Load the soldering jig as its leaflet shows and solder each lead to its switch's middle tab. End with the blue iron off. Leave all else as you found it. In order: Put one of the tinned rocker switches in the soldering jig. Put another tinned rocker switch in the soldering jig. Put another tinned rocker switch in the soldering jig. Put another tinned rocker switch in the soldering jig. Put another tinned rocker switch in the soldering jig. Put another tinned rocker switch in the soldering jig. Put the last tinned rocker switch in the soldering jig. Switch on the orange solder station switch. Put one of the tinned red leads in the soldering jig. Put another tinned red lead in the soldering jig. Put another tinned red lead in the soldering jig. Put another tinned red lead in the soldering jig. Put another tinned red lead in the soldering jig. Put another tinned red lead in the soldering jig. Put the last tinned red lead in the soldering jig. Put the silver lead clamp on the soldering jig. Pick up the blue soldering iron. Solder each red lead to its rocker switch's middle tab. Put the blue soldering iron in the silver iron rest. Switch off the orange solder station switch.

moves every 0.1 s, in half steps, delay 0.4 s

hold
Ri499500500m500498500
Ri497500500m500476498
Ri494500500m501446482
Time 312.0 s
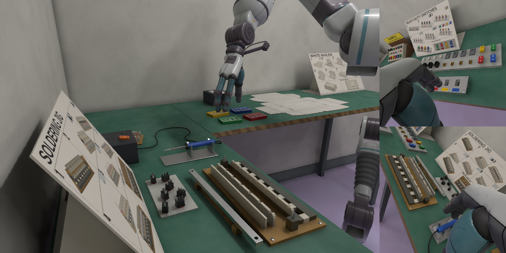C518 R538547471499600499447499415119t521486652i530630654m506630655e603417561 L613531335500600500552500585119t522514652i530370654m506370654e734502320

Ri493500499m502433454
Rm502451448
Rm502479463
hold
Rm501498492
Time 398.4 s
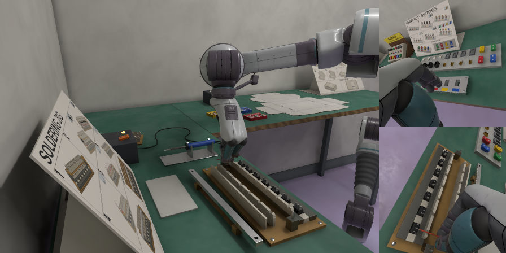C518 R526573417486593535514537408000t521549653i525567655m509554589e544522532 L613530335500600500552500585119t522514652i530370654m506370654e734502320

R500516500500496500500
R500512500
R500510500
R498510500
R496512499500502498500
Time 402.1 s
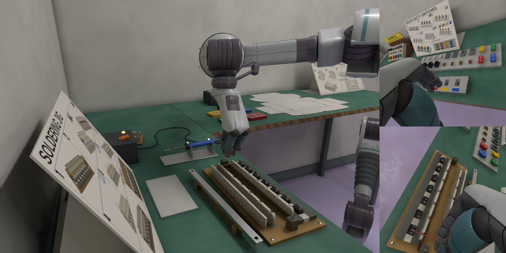C518 R526566416486593535516537409000t521545653i524571655m509554593e542513531 L613531335500600500552500585119t522514652i530370654m506370654e734502320

Re500486498
hold
hold
hold
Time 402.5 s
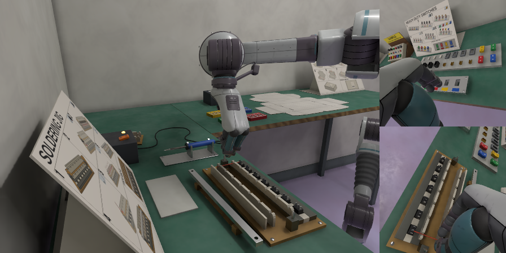C518 R526566416486593535517537409000t521545653i524571655m509554593e542510531 L613531335500600500552500585119t522514652i530370654m506370654e733502320

hold
R497484503500502500500
R490468510498506500500
R467464529493520504500
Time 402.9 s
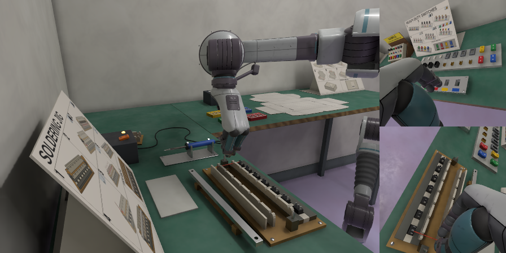C518 R526566416486593535517537409000t521545653i524571655m509554593e542508531 L613531335500600500552500585119t522514652i530370654m506370654e734502320

R443470549489534506500
R426482565487544507500
R417494573484550510500
R414500576484550510500
R414500576484550510500
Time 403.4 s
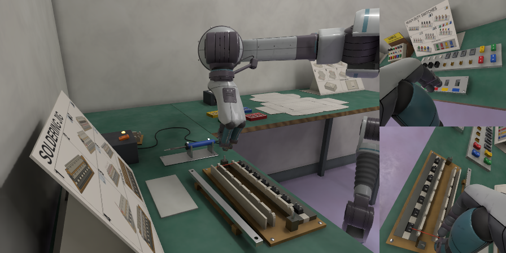C518 R523561419487593534510535407000t521545653i524571655m509554593e543507535 L613531335500600500552500585119t522514652i530370654m506370654e734502320

R415500573484552512500e534482564
R415500573484552512500e535484558
R415500573484550512500e531488549
R416500575484550512500
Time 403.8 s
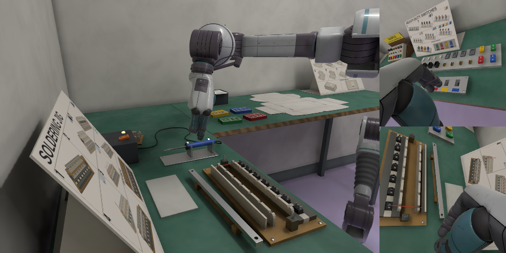C518 R507559434493596527475525406000t521545653i524571655m509554593e550502551 L613530335500600500552500585119t522514652i530370654m506370654e734502320

R417500573484550512500
R417500573484552512500
R417502573484552512500
R415502573484550512500
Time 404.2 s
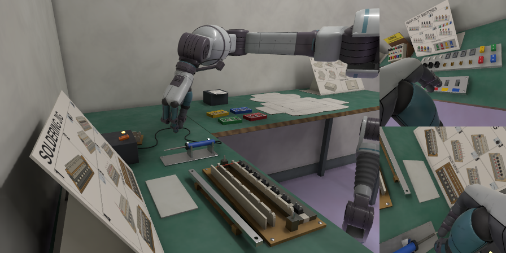C518 R487559451494598517436510424000t521545653i524571655m509554593e559497565 L613530335500600500552500585119t522514652i530370654m506370654e734502320

R415502573486550511500e508500510
R417502573486552511500e503504503
R421500570486550511500e498508498
R424504567486548509500
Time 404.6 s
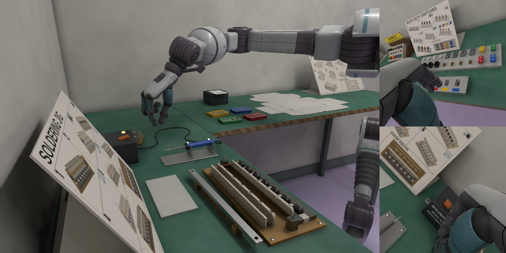C518 R471558465493599509414498449000t521545653i524571655m509554593e562495569 L613531335500600500552500585119t522514652i530370654m506370654e734502320

R436512555488540509500
R453528541493530508500
R472546522497518505500
R486562509498508502500
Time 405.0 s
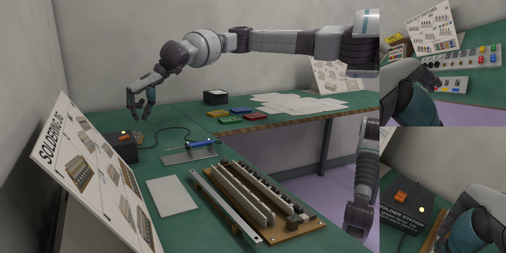C518 R454559481488599501402488484000t521545653i524571655m509554593e563496570 L613531335500600500552500585119t522514652i530370654m506370654e734502320

R494560501
R500546500500502502500
R500522500
R502506500
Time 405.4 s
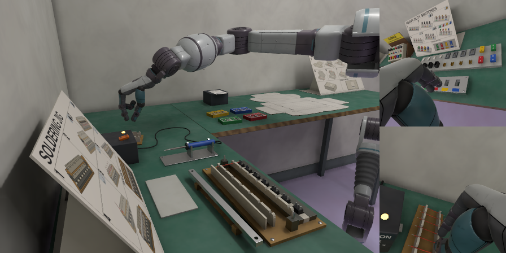C518 R443564490484599498402484508000t521545653i524571655m509554593e561496568 L613531335500600500552500585119t522514652i530370654m506370654e734502320

hold
hold
R498514500
R498528500
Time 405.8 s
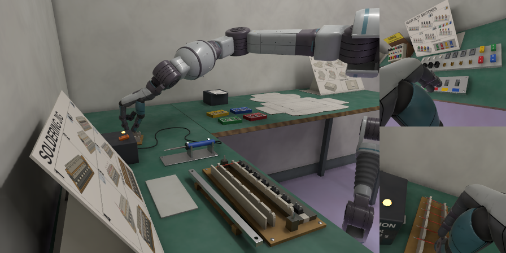C518 R442573490483598498402483509000t521545653i524571655m509554593e560497566 L613531335500600500552500585119t522514652i530370654m506370654e734502320

R500532500
R500526498
R500516498
hold
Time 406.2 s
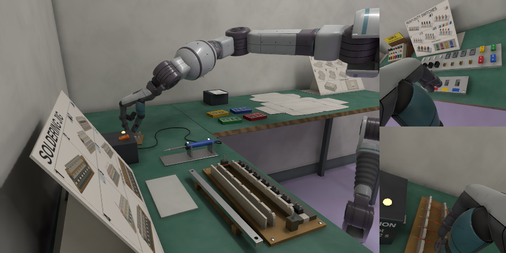C518 R442574490482598498402483510000t521545653i524571655m509554593e560497566 L613530335500600500552500585119t522514652i530370654m506370654e734501320

hold
hold
Rt500504500i500496500
Rt500505500i500495500
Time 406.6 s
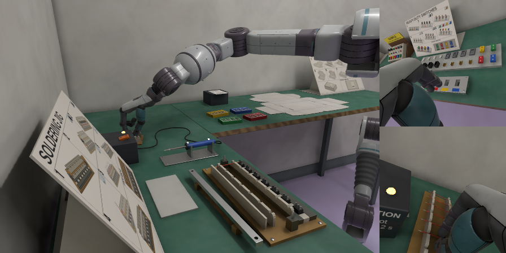C518 R442580490482598498402483510000t521545653i524571655m509554593e559498565 L613531335500600500552500585119t522514652i530370654m506370654e734502320

Rt500505500i501494500
Rt500501499i500498499
Rt500502499i500497499m500500498
Rt501504499i501495499m500500497
Rm500500497
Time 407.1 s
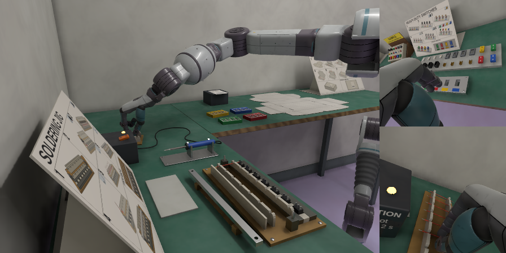C518 R442580490482598498402483509000t521548654i524568656m509554593e559498565 L613531335500600500552500585119t522514652i530370654m506370654e734502320

Rt501506499m500500497
R500490500
R500474500
R500450500e509502512
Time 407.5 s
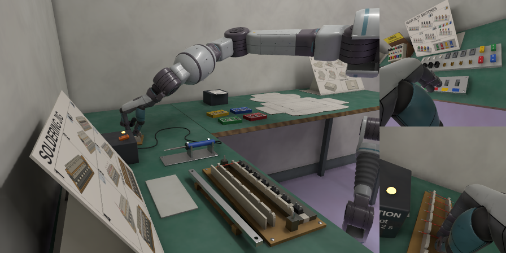C518 R442580490482598498402483510000t521547654i525565655m509554590e559498565 L613531335500600500552500585119t522514652i530370654m506370654e734502320

R500424500
R505416497500496500500
R518426490500490500500
R537448472500480500500
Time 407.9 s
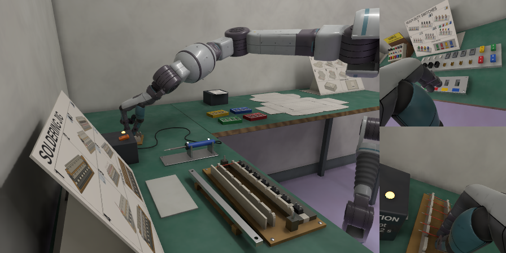C518 R442576490482598498402483509000t521549654i525567656m509554588e559497565 L613531335500600500552500585119t522514652i530370654m506370654e734502320

R560468455500468500500
R578484443500460500500
R585490437500456498500e524494528
R586492435500454498500e521498524
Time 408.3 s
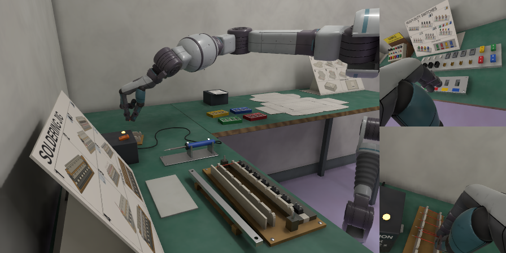C518 R445560488482598497402482504000t521549654i525567656m509554588e562496569 L613530335500600500552500585119t522514652i530370654m506370654e733502320

R584492435500454498500e519494521
R585492437500454498500e516492517
R586492435498452498500e510494510
R584494435498452498500e505494503
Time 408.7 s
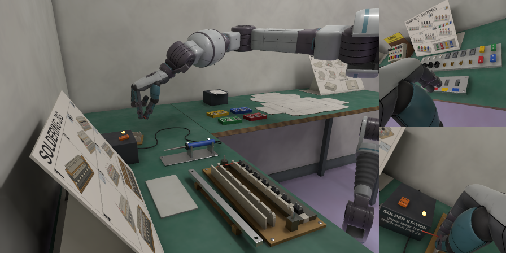C518 R463556474484598492406482471000t521549654i525567656m509554588e568494576 L613531335500600500552500585119t522514652i530370654m506370654e734502320

R582496433500454498500e500498500
R582500431500454498500e492504491
R580502426499452496500e485508485
R576506425499450496500e479508480
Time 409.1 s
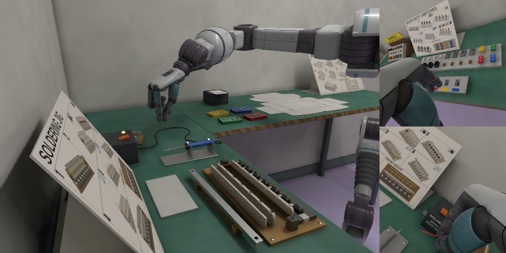C518 R481554460487598487421482441000t521549654i525567656m509554588e571492578 L613531335500600500552500585119t522514652i530370654m506370654e733502320

R576508423500450498500e474512473
R573510421500450498500e468520466
R573512421500450498500
R573512421500450498500
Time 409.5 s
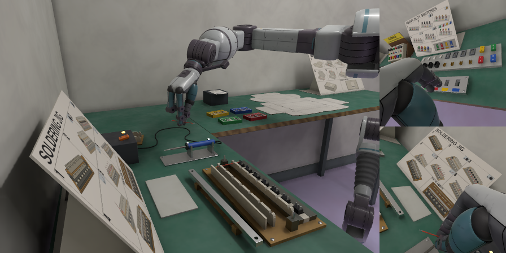C518 R496554446492598485442483420000t521549654i525567656m509554588e569493577 L613530335500600500552500585119t522514652i530370654m506370654e733502320

R573512421500450498500
R570512424500452498500
R565510429500456498500
R553516442500464498500
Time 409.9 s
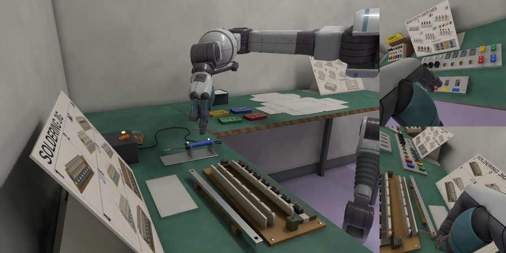C518 R512556430498599483475483405000t521549654i525567656m509554588e562496569 L613530335500600500552500585119t522514652i530370654m506370654e734502320

R536526460500476498500
R520540477500486498500
R508552490
R503556497
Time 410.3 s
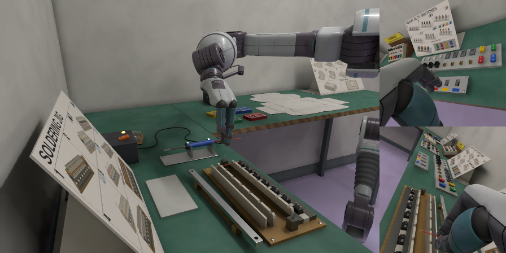C518 R527558414504599483508483402000t521549654i525567656m509554588e554501557 L613531335500600500552500585119t522514652i530370654m506370654e733502320

R500548500
R500532502
R500512500
hold
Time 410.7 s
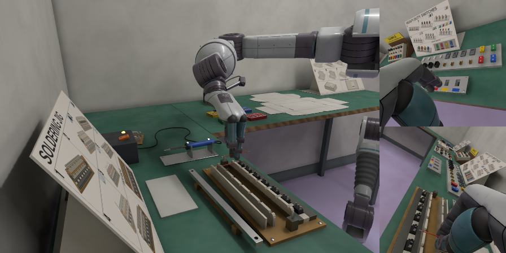C518 R531567409506598484516483403000t521549654i525567656m509554588e550503551 L613531335500600500552500585119t522514652i530370654m506370654e734502320

hold
hold
R500508500500498500500
R500514502500496500500
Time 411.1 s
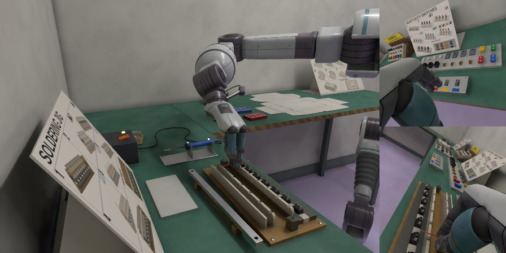C518 R531573409506598484516483403000t521549654i525567656m509554588e549504550 L613530335500600500552500585119t522514652i530370654m506370654e734502320

R500518502500496500500
R498516502500496500500
R498512500
R500508500
R500508498
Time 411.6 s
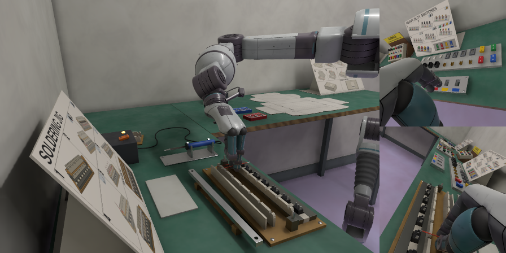C518 R531575410506598484518483403000t521549654i525567656m509554588e549504549 L613531335500600500552500585119t522514652i530370654m506370654e734502320

R498508498500502500500
hold
R500502500
hold
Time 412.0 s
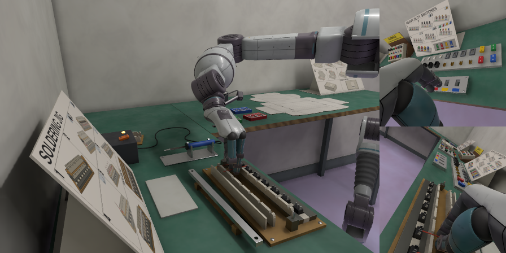C518 R530577410506598484519483403000t521549654i525567656m509554588e549505549 L613531335500600500552500585119t522514652i530370654m506370654e734502320

hold
Rt501503499i500497499
Rt500501500i500499500
Rt500499500i500501500
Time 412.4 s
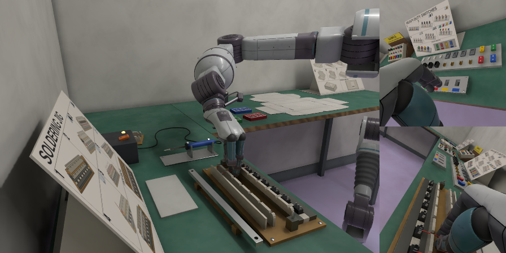C518 R530578409506598484518483403000t521549654i525567656m509554588e549505548 L613531335500600500552500585119t522514652i530370654m506370654e734502320

hold
Rt500499500i500501500
Rt500499500i500501500
Rt500497500i500503500
Rt500494500i499507500m500500501
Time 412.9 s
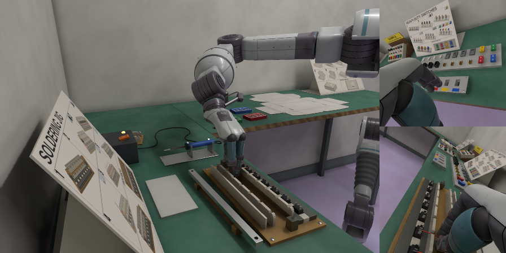C518 R530578409506598484518483403000t521548654i525568656m509554588e549505548 L613531335500600500552500585119t522514652i530370654m506370654e734502320

Rm500500503
Rm500500504
Ri499501499
Ri500500499
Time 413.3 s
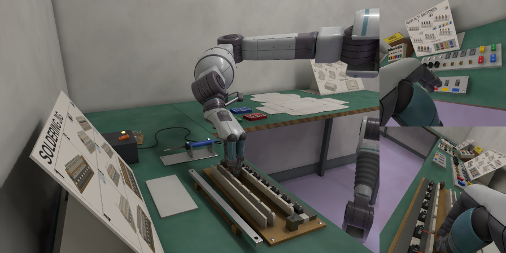C518 R530578409506598484519483403000t521546654i525570656m509554588e549505548 L613531335500600500552500585119t522514652i530370654m506370654e734502320

Rm500500501
hold
R500498500
R500484500
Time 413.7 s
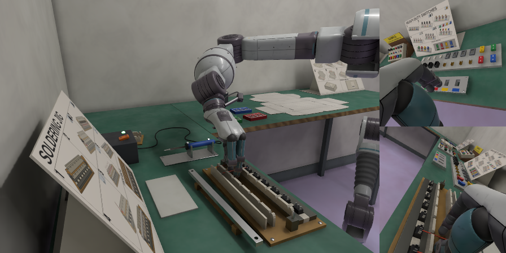C518 R530578409506598484519483403002t521542654i524574655m509554592e549505548 L613531335500600500552500585119t522514652i530370654m506370654e734502320

R500464500
R500440500
R497424503500502500500
R483428516500510500500
R466446534500520500500
R446468554500534500500e530484553
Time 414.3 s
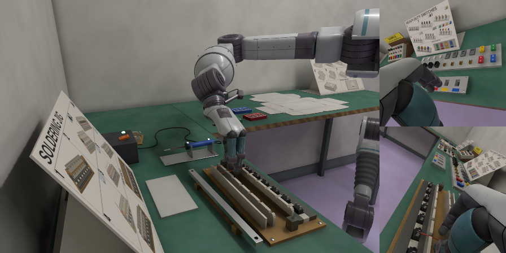C518 R530573410506598484518483403002t521542654i524575655m509554593e549504550 L613531335500600500552500585119t522514652i530370654m506370654e734502320

R433486568500542498500e536484562
R428496573500546500500e540482561
R426498573500548500500e538480555
R428504573500548500500e534484546
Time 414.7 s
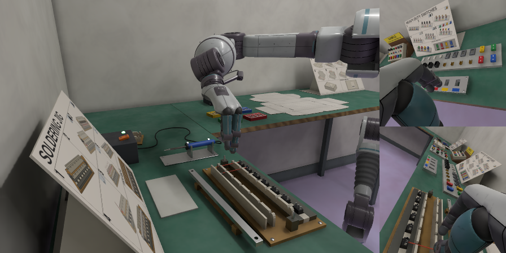C518 R527560413505598483511483402002t521542654i524575655m509554593e552501554 L613531335500600500552500585119t522514652i530370654m506370654e734502320

R426500573500546502500
R426500573500546502500
R424502574500548502500
R426500573500548502500
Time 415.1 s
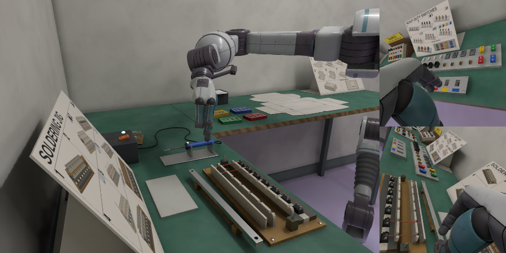C518 R510559430499598482474483405002t521542654i524575655m509554593e562497569 L613531335500600500552500585119t522514652i530370654m506370654e734502320

R425500571500546502500e518490519
R423502572500548502500e513498514
R423502572502548502500e508502509
R423500570502546502500e503502503
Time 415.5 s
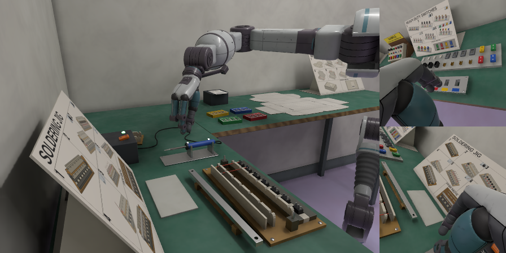C518 R495559444494598483447483417002t521542654i524575655m509554593e566494574 L613531335500600500552500585119t522514652i530370654m506370654e734502320

R418500567502546502500
R415500561500544502500
R412502556500544502500
R411502552502542502500
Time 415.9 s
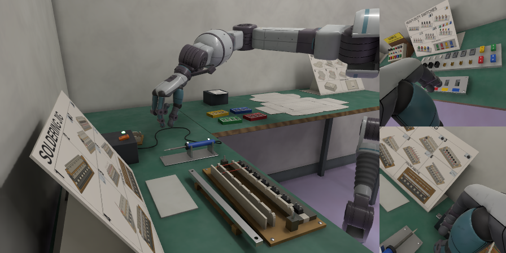C518 R479559460489598486421483441002t521542654i524575655m509554593e570493577 L613530335500600500552500585119t522514652i530370654m506370654e734502320

R410502550502542502500
R410500550502540502500e470520465
R416502547502538502500
R432514537502530502500
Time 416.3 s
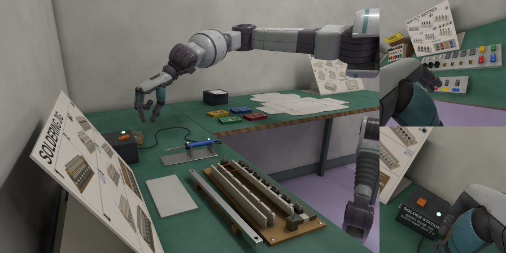C518 R459558475485598491405483473002t521542654i524575655m509554593e566494574 L613530335500600500552500585119t522514652i530370654m506370654e734502320

R451530527502522502500
R470550514502514502500
R485562505
R496558499502502502500
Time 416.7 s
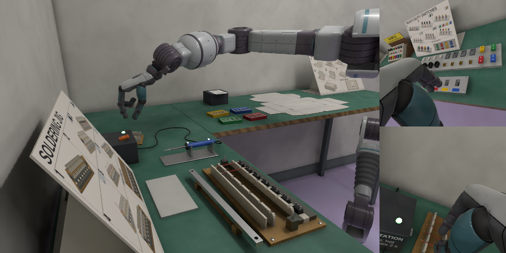C518 R443558485484598495401483498002t521542654i524575655m509554593e562497568 L613531335500600500552500585119t522514652i530370654m506370654e733502320

R500542500
R502522500
R500506500
hold
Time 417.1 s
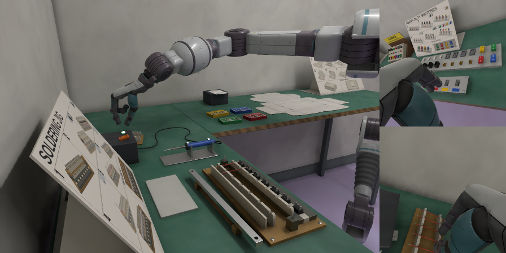C518 R435568490483598497402483509002t521542654i524575655m509554593e558498563 L613530335500600500552500585119t522514652i530370654m506370654e733502320

hold
Rt500503499i500499500
Rt500502499i500498500
Rt500504499m500500499
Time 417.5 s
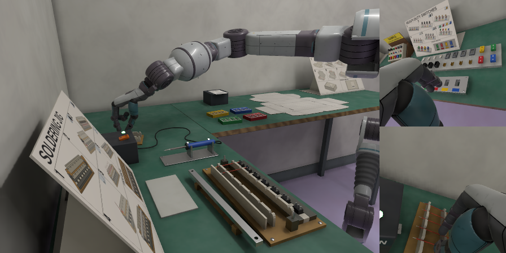C518 R435573490482598498402482509002t521542654i524575655m509554593e557499562 L613530335500600500552500585119t522514652i530370654m506370654e733502320

Rt500501500i500499500m499500500
Rt500499500
Rt501500500i500498500m500500499
Rt500500501i500499500m500500501
Rt500501500
Rt500502500i500498500m500500499
Ri500499500m500501500
R500502500t500502499i500498499m500500498
R502514500t500499500i500501500m500500501
R502526500i500501500
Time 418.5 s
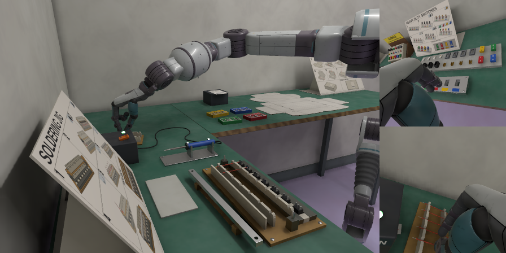C518 R435573490482598498402483509000t522545653i524571655m508554592e557499562 L613531335500600500552500585119t522514652i530370654m506370654e733502320

R502532500i500501501
R500528500
R500516500
hold
hold
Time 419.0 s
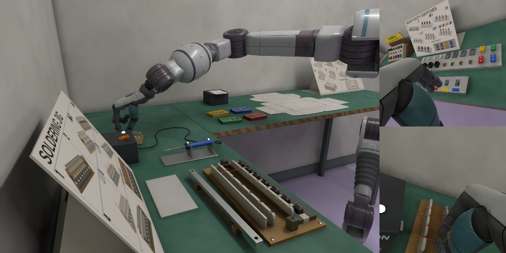C518 R436577490482598498402482509000t522545653i524571655m508554593e557499562 L613530335500600500552500585119t522514652i530370654m506370654e733502320

Rt500501500i500497500
Rt500504500i501494500
hold
Rt500504500
Rt499500500i500497499
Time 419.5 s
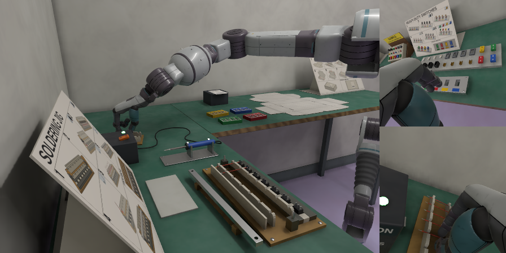C518 R436580490482598498402482509000t522545653i524571655m508554593e556500561 L613530335500600500552500585119t522514652i530370654m506370654e733502320

Rt500501499i500496498m500500498
Ri500496499m500500497
Ri500497499m500500496
R502498500
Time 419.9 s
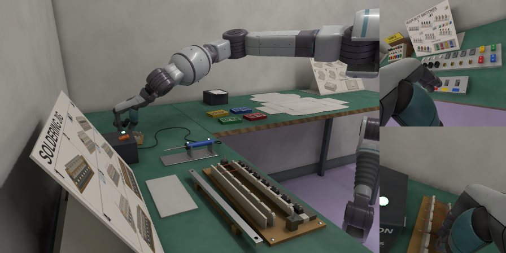C518 R436580490482598498402482509000t522548653i525567656m508554593e556500561 L613531335500600500552500585119t522514652i530370654m506370654e733502320

R500482500
R500464500m500500499
R500436500
R502418498
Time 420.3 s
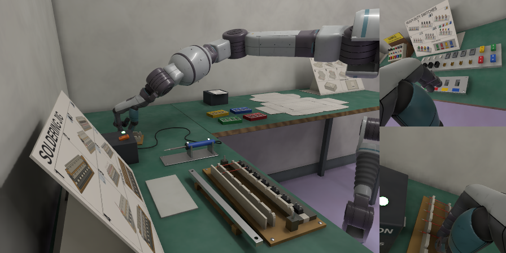C518 R436580490482598498402482509000t521547653i525566656m508554590e556500561 L613531335500600500552500585119t522514652i530370654m506370654e733502320

R512420491500494500500e512494518
R528438480500486500500e515496521
R549458463500476500500e518494525
R570478446500466498500e523490530
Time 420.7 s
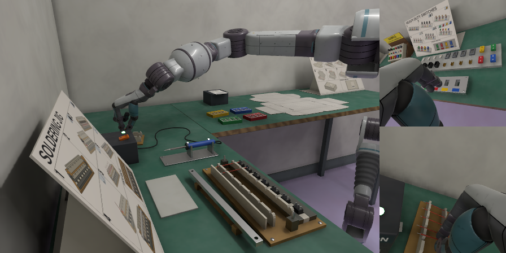C518 R436572490482598498402482509000t521545653i525563654m508554588e557498562 L613531335500600500552500585119t522514652i530370654m506370654e733502320

R583488439500460498500e525488531
R586492435500458498500e525490529
R586494435500458498500
R584494435500458498500
